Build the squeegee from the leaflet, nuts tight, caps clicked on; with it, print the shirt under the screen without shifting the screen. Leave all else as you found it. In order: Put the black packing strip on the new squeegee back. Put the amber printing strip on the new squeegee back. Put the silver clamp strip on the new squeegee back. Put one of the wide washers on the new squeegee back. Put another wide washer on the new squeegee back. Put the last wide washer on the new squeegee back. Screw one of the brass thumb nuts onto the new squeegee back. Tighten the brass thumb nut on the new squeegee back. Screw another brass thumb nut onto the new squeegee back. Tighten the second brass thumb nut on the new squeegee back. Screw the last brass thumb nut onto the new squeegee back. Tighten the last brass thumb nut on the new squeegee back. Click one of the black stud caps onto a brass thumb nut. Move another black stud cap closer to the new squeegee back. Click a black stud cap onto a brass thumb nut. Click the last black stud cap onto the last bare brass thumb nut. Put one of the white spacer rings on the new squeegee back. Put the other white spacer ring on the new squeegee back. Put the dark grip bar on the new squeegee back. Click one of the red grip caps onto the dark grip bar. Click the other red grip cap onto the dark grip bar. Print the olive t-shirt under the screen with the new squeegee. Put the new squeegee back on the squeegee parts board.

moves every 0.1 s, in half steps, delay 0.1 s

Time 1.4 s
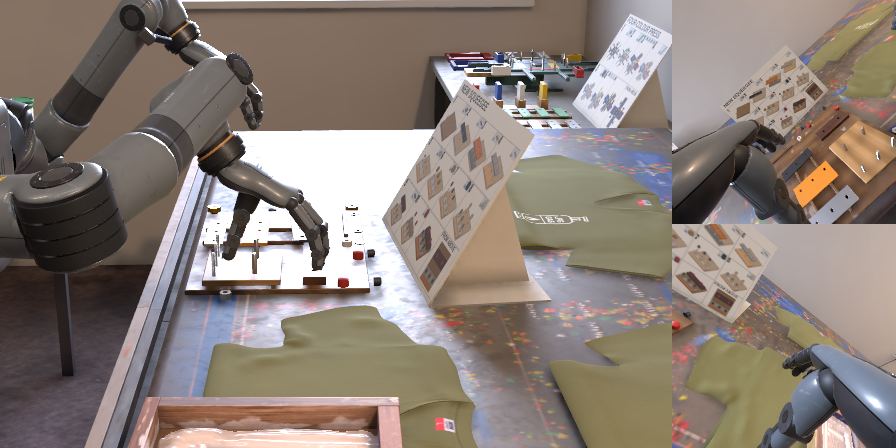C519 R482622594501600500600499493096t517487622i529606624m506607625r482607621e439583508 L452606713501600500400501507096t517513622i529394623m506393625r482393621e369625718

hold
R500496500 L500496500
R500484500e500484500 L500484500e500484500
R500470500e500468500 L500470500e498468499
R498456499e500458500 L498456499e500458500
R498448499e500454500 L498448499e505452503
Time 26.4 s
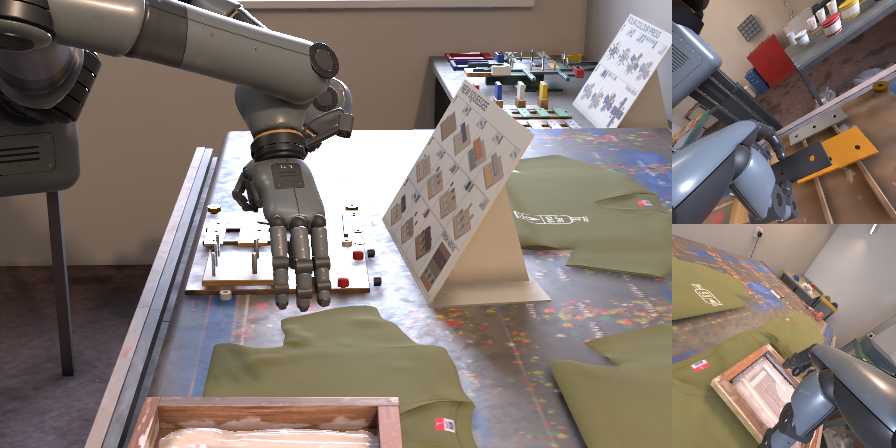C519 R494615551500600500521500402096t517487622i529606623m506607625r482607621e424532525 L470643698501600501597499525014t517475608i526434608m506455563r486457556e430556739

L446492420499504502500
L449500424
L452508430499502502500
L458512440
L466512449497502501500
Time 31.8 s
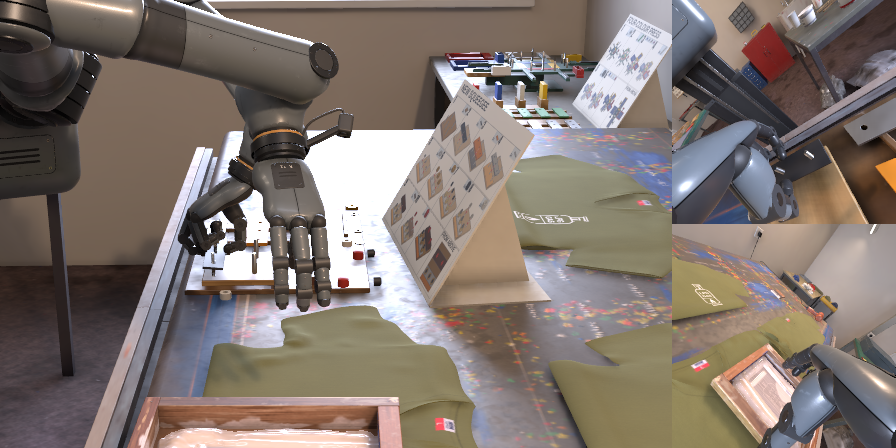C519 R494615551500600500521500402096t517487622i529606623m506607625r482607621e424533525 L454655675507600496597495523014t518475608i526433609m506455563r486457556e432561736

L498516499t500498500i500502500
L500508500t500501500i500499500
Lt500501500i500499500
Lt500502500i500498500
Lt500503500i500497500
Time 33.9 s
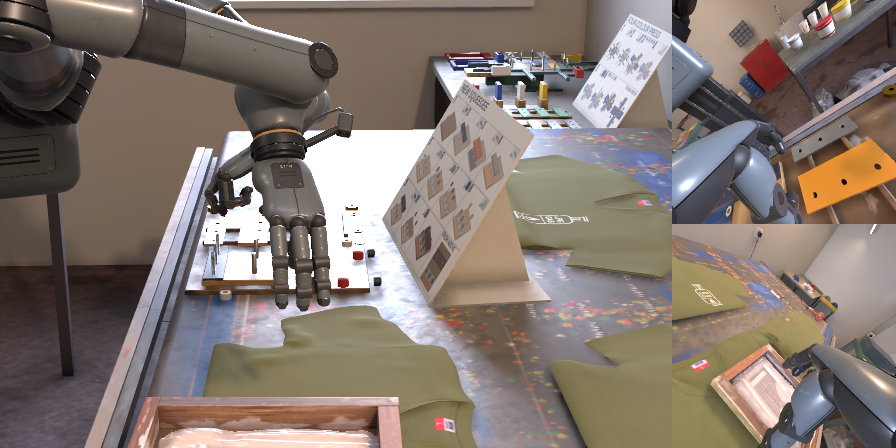C519 R494614551500600500521500402096t517487622i529606623m506607625r482607621e424532525 L464646705501600499598499519033t517488611i527420612m506457574r487460566e426556743

L511518534502502501500
L505508516
hold
hold
hold
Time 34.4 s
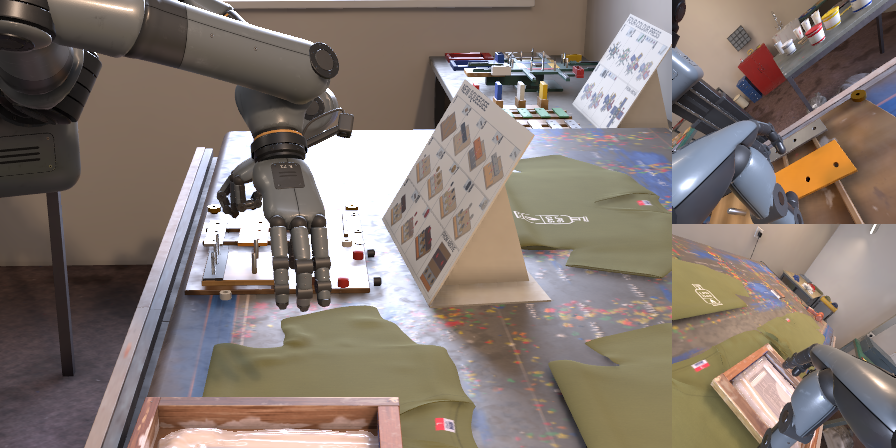C519 R494615551500600500521500402096t517487622i529606623m506607625r482607621e424532525 L466649712500600500598500517033t517488611i527420612m506456575r487460566e426557743

hold
hold
L500500500
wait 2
L500506504
L499516511
L498526520
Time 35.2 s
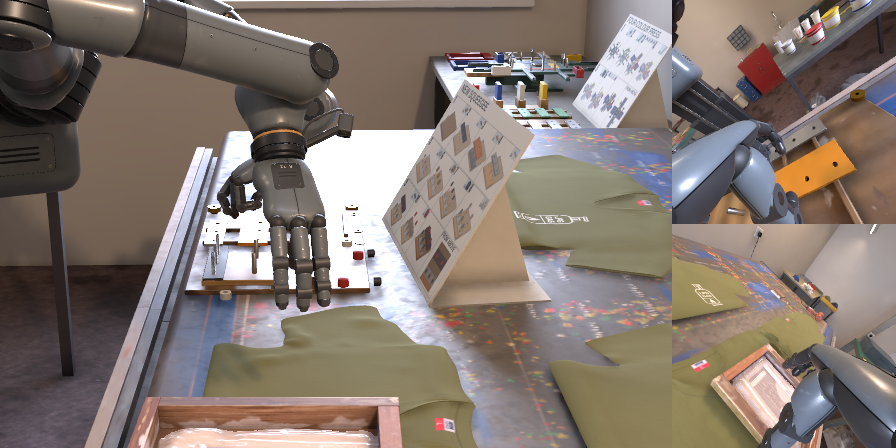C519 R494615551500600500521500402096t517487622i529606623m506607625r482607621e424532525 L466650713500600500598500517033t517488611i527420612m506456575r487460566e426558743

L497534526500498500500
L497532519
L498526508
L500518500
L500512500t500497497i500502497
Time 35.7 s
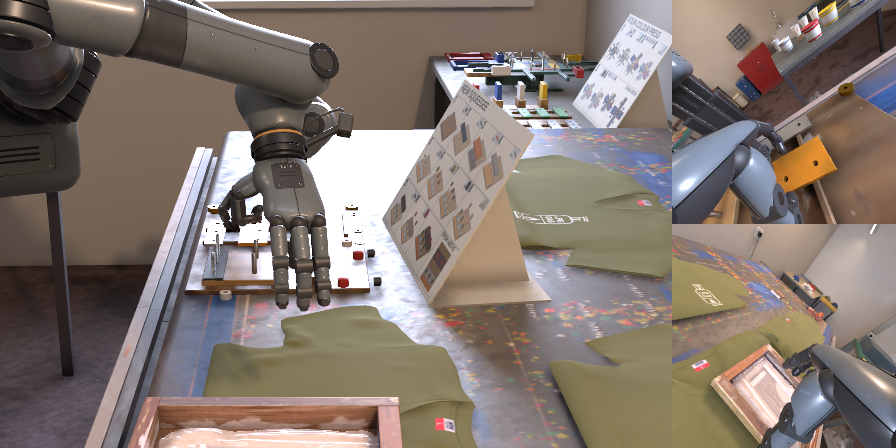C519 R494615551500600500521500402096t517487622i529606623m506607625r482607621e424532525 L466658716500600500598500518033t517488611i527420612m506456575r487460566e426562743

Lt500495497i500505497
Lt500495497
Lt500500501i500500501
Lt501498501i500503500m500500499r500500499
Lt501495500i500506498m500500497r500500497
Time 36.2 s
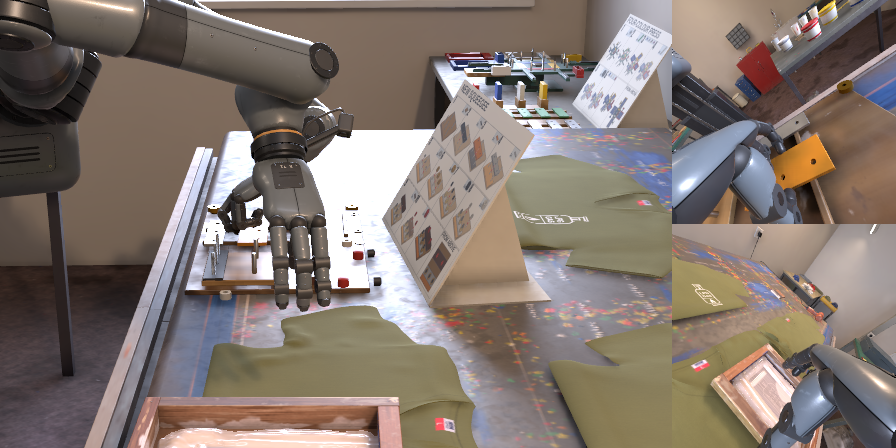C519 R494615551500600500521500402096t517487622i529606623m506607625r482607621e424532525 L466659716500600500598500518030t517486609i527422610m506456575r487460566e426563743

Lt501492499i500508498
Lm500500497r500500497
Lt500492497i499507497m500500497r500500497
Lm500500497
Lm500500497r500500497
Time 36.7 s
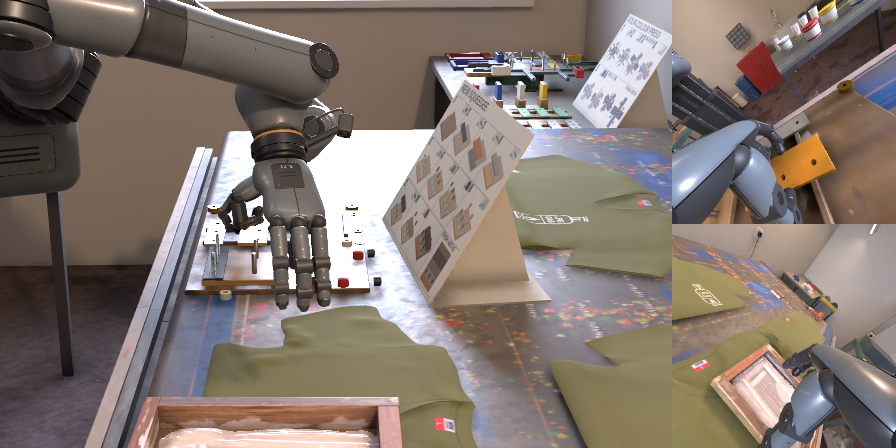C519 R494615551500600500521500402096t517487622i529606623m506607625r482607621e424532525 L466659716500600500598500518027t516484608i527424609m506456570r487459561e426563743

Lm500500497
L500498500t502493499m500500497r500499497
L501494498
L498482495m500500497r500499498
L494470485
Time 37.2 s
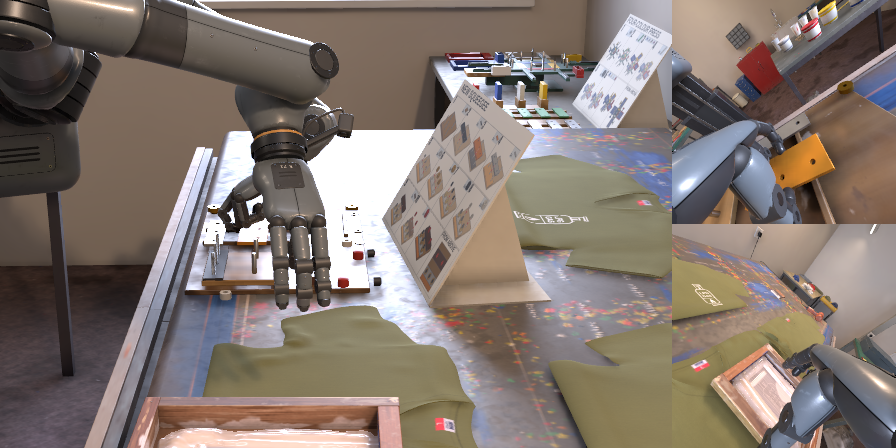C519 R494615551500600500521500402096t517487622i529606623m506607625r482607621e424532525 L466657716500600500598500518027t517484608i527423608m506456566r487458558e426562743

L489458466
L483452445m500499499r500499499
L476454427
L474460419
L472470414
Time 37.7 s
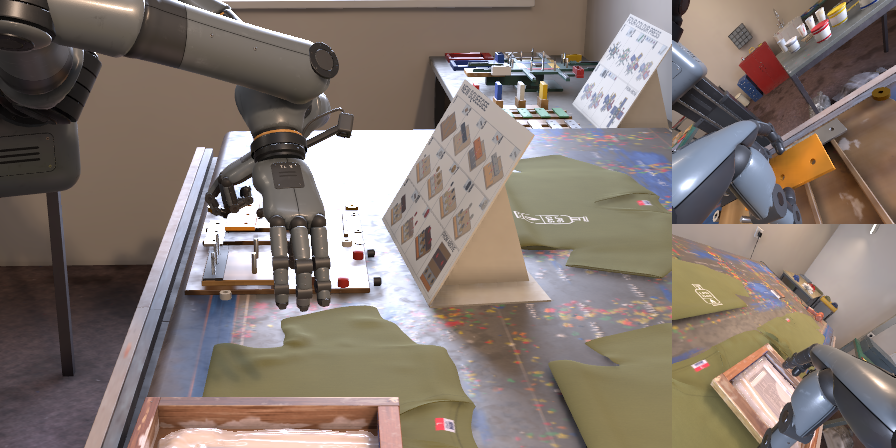C519 R494615551500600500521500402096t517487622i529606623m506607625r482607621e424532525 L461646701500600500598500518028t517484608i527423608m506455564r486457556e426555743

L470482410
L470494413
L474500419500498500500e527502472
L478506433e522502476
L482508449e518506480
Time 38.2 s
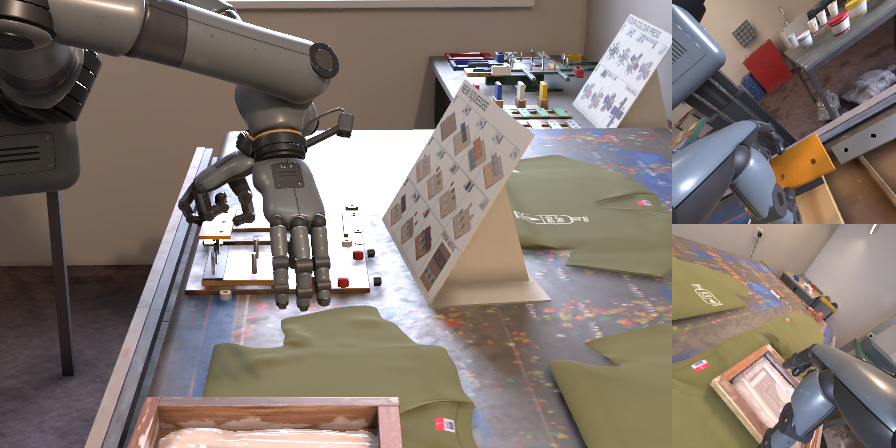C519 R494615551500600500521500402096t517487622i529606623m506607625r482607621e424532525 L453644679500600501598500519028t517484608i527423608m506455564r486457556e431554737

L488508468
L494502485
hold
L500500500
hold
hold
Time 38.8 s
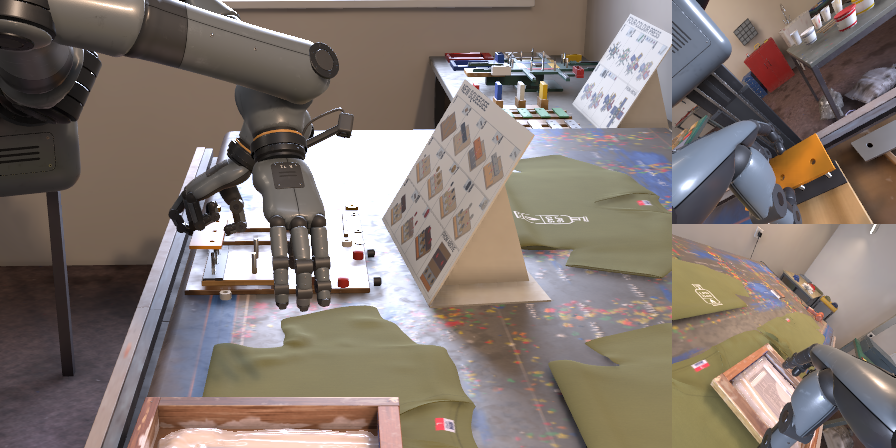C519 R494615551500600500521500402096t517487622i529606623m506607625r482607621e424532525 L451645675500600500598500519028t517484608i527423608m506455564r486457556e433555735

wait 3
L500504500498500499500
L499510502
L499512502498498499500
L499512502498498499500
hold
